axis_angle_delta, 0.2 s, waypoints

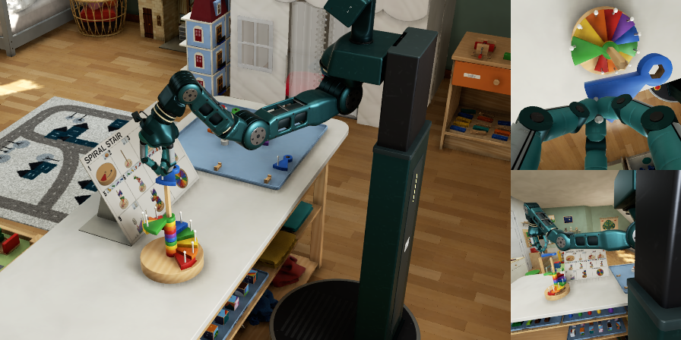R 378 516 345, 4 -5 -100, -75 -66 1, 0, tips 0 -6 151, 8 4 152, -7 4 152. Base. Camera -529 1862 1327, 37 -77 -52, -90 -43 1

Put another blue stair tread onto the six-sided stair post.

position: 0.0 0.1 0.0; rotation: 0.10 0.69 -0.72 0.2; thumb: 0.0 1.0 -0.6; index: -1.6 -0.8 -1.0; middle: 1.6 -0.7 -0.9
base: 0.0 0.0 0.0
